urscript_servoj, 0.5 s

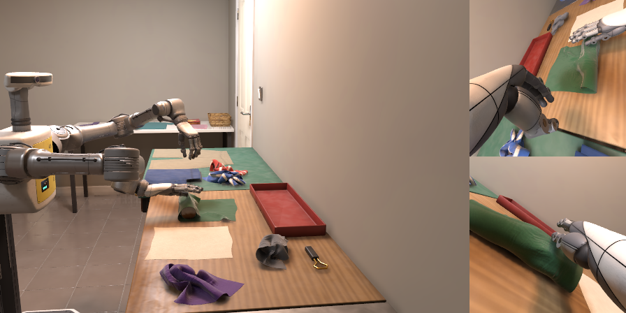R joints 87 41 -86 123 -162 92 -75, 614 -33 27, 53 2 -85, 85 2 53, 40, tips 30 104 101, 29 155 105, 5 166 110, -19 156 105. L joints 66 70 -41 108 95 -72 3, 655 263 174, 0 0 -100, -65 76 0, 31, tips 15 -27 134, 25 -74 135, 7 -74 135, -11 -74 131. Torso joints 553. Base. Camera 651 -1625 571, 11 97 -21, 99 -11 1
servoj([1.5154, 0.7191, -1.5033, 2.1517, -2.8221, 1.6112, -1.3021]) # right
rq_move(157) # right
set_thumb([0.030, 0.104, 0.101]) # right
set_index([0.029, 0.155, 0.105]) # right
set_middle([0.005, 0.166, 0.110]) # right
set_ring([-0.019, 0.156, 0.105]) # right
servoj([1.1538, 1.2274, -0.7080, 1.8791, 1.6496, -1.2591, 0.0444]) # left
rq_move(179) # left
set_thumb([0.015, -0.027, 0.134]) # left
set_index([0.025, -0.074, 0.135]) # left
set_middle([0.007, -0.074, 0.135]) # left
set_ring([-0.011, -0.074, 0.131]) # left
set_torso([0.553])
set_base([0.000, 0.000, 0.0000])

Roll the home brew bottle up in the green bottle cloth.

servoj([1.5058, 0.7126, -1.5110, 2.1441, -2.8353, 1.6079, -1.2979]) # right
set_index([0.025, -0.074, 0.136]) # left
set_base([0.000, 0.000, 0.0001])
